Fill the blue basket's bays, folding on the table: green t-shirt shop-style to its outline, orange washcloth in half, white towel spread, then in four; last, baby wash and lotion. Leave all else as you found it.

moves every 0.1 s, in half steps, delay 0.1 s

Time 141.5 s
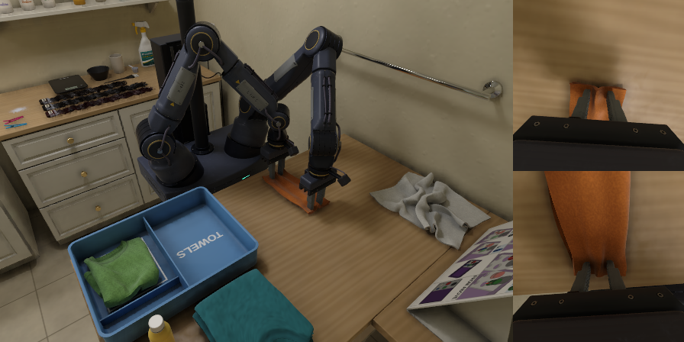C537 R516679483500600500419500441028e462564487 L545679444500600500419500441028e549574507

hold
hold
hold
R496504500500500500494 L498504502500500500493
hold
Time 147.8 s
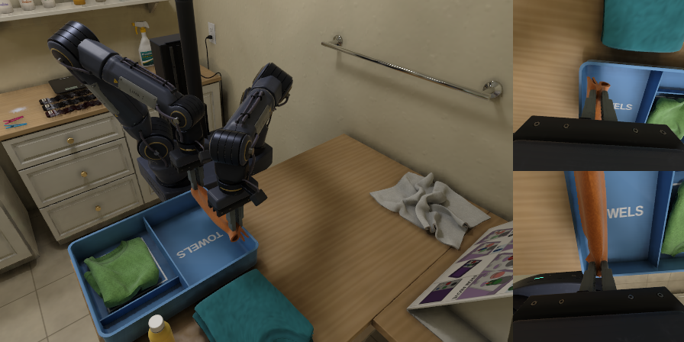C537 R455649431500600500419500441009e390559458 L484649392500600500419500441008e510587468

R460538466 L462538466
R469546474 L471546474
R479550481 L477552479
R487552489500500500500 L487552487
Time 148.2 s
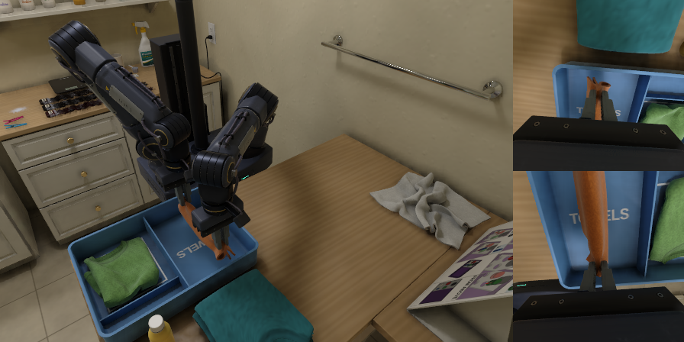C537 R447658424500600500419500441009e390558459 L476658385500600500419500441008e500598461

R492550494 L494548492
R496542498e570484504 L498542498
R498536502e564488503 L498538502
R495526510e536494502 L494526508
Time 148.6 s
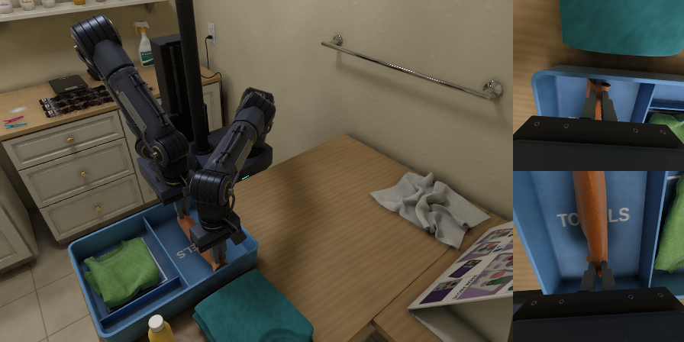C537 R446668422500600500419500441009e403555460 L474668383500600500419500441008e498604458

R491516517e504498500 L491514517e514494503
R487508521e484502501 L487506521
R487506523e480502501 L487506521
R485504523e478502501 L487506523
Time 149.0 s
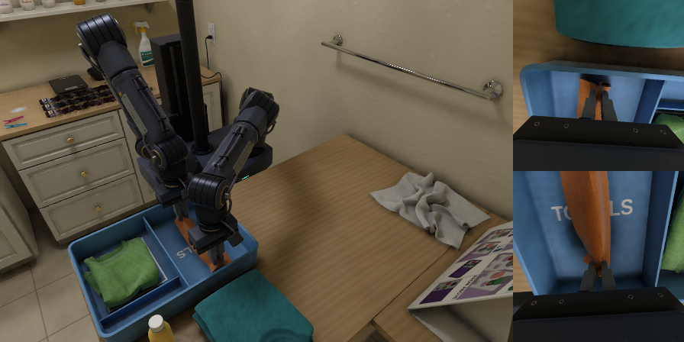C537 R444672425500600500419500441009e406554460 L472672386500600500419500441008e500603459

R487504523e476504499 L487506523
R487506521e478504499 L487506521
R491506515e488504499 L491504515
R498506504e516496501 L500506504
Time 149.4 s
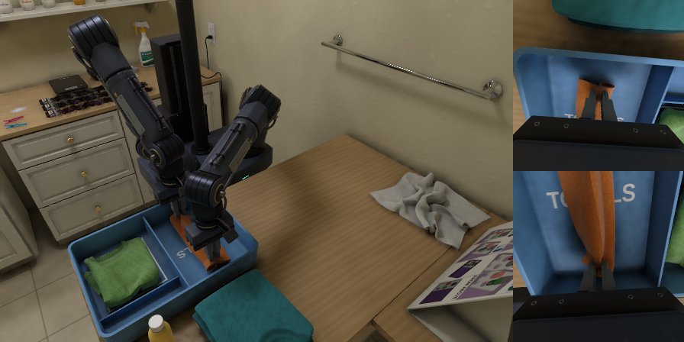C537 R441673429500600500419500441009e401555460 L470673390500600500419500441008e502600460

R508506492e546490501 L510508491
R513508485e562490501 L515510485
R513510483e558494495 L515510483
R511510487e550498491 L511510487
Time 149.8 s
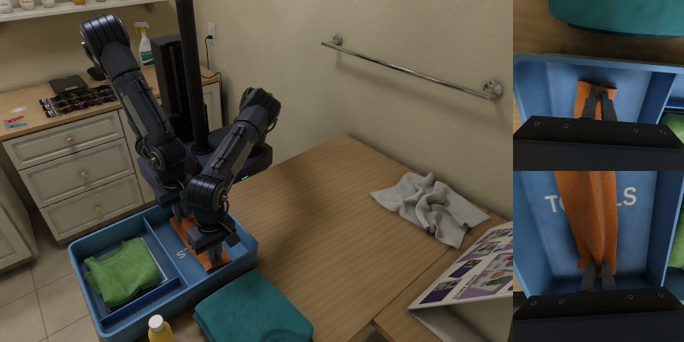C537 R443675427500600500419500441009e408554460 L471675388500600500419500441008e501601459

R508510492 L508510492
R502510502 L502508500
R496508508 L498508506
L496506506
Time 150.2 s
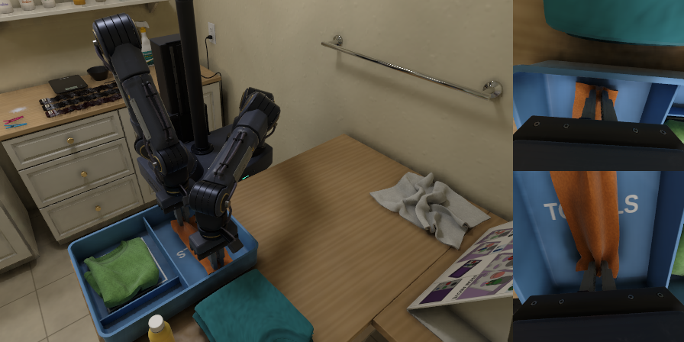C537 R444677425500600500419500441009e416553458 L472677386500600500419500441008e501604458

R496502506
hold
hold
R494492504 L496492500
R490484501 L494484498
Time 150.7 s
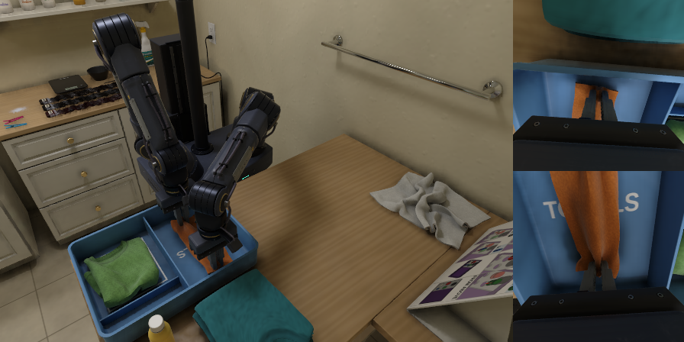C537 R444678425501600500419500441009e416553458 L472678387500600500419500441008e501604458

R486482495 L488482493
R481486491 L483484489
R479490489 L477490487
R477494487 L477494485
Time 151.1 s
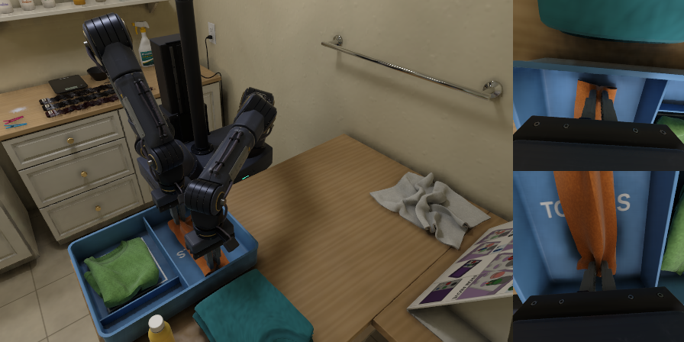C537 R441675424500600500419500441009e409554459 L470675385500600500419500441008e498606458

R477498485 L477498485
R477500485 L477500485
R479504487 L479504487
R481506489 L483506489
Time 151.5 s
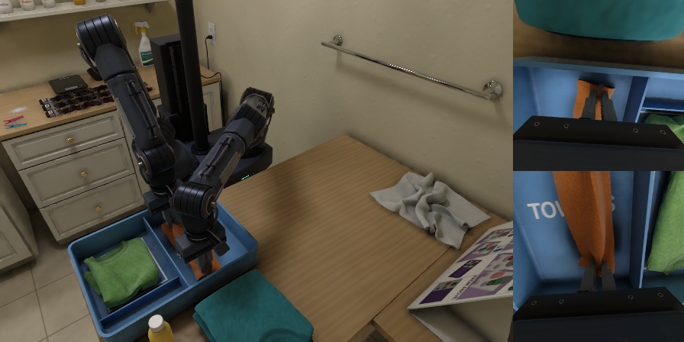C537 R437675420500600500419500441009e407554459 L465675382500600500419500441008e491612456

R488510495 L490510493
R494512498 L496512498
R504512506 L504512504
R511510511 L511510511
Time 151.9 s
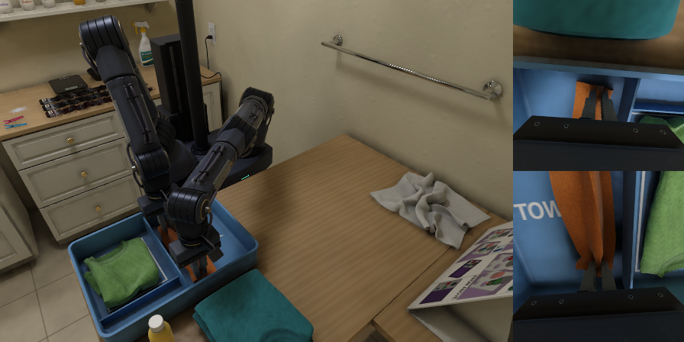C537 R434677418500600500419500441009e410554457 L462677380500600500419500441008e485619455

R517506517 L519508517
R521504521 L523506519
R525504523 L525506521
R523504523 L525506521
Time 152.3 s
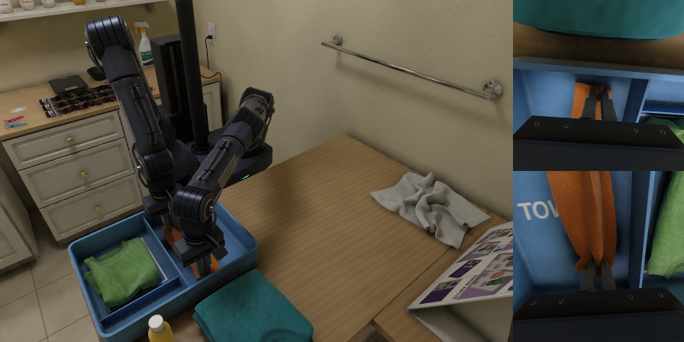C537 R437678421500600500419500441009e413554457 L465677382500600499419500441008e493610456

R515504517 L519506515
R507504510
hold
hold
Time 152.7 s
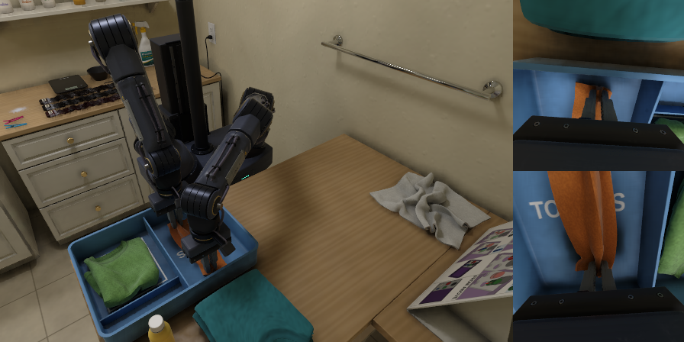C537 R440678422500600500419500441009e414554458 L468677384500600500419500441008e496608457

R500496506 L502498504
R500490506 L502492504
R504490508 L506492508
R511494511 L511494511
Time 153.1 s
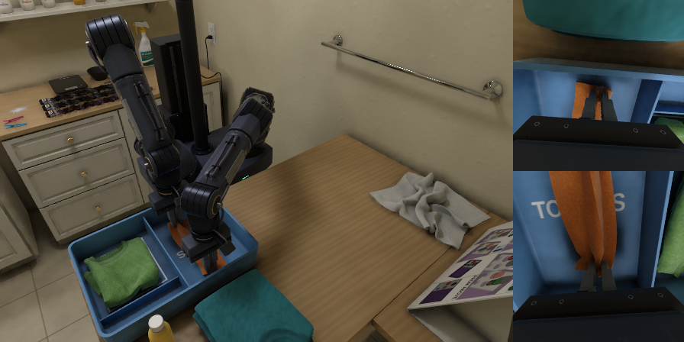C537 R440676423500600500419500441009e412554458 L468677384500600500419500441008e496608457

R515496515 L517496513
R517498515 L517498515
R517500515 L517500515
R515502515 L517502513
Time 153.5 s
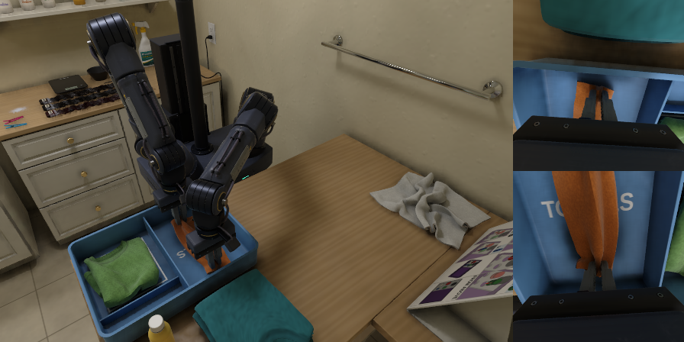C537 R443676425500600500419500441009e413553459 L471676387500600500419500441008e500604458

R513504513 L513504511
R509506510 L508506508
R504506506 L504506504
R500506504 L502506502
